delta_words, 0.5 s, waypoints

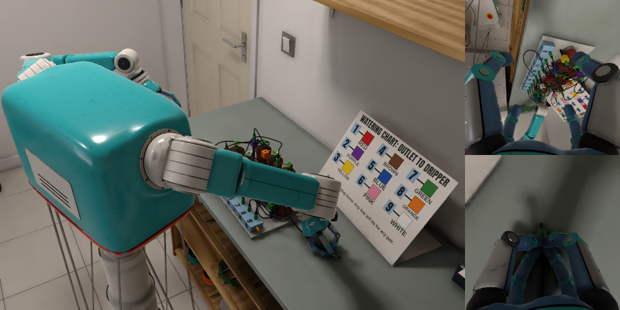R 290 988 872, 53 72 -45, -84 49 -21, 5, tips 0 -9 119, 6 0 118, 0 10 120, -11 0 120. L -236 765 1292, 52 84 -16, 1 18 98, 99, tips 0 56 123, 56 0 123, 0 -56 123, -56 0 124. Base. Camera 1003, 0 59 81, 100 0 0

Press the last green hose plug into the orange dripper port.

R up 25 near 1 tipaway 0 close 5t500504499i495500498m500491496r510500496 L right 0 open 1t500500500i500500500m500500500r500500500 B500500500
